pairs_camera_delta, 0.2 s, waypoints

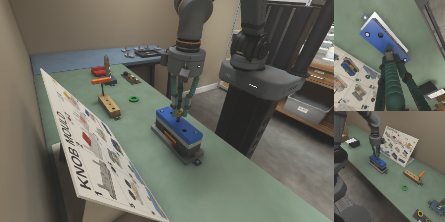R 41 1 567, -7 83 55, 81 -27 51, 24. Base. Camera 1266, 7 -83 -55

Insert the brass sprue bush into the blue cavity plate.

position x=+0 y=+0 z=+0 rotation rx=+0.1 ry=+0.0 rz=+0.0 grip=-11 | base forward=+0 left=+0 turn_left=+0.0
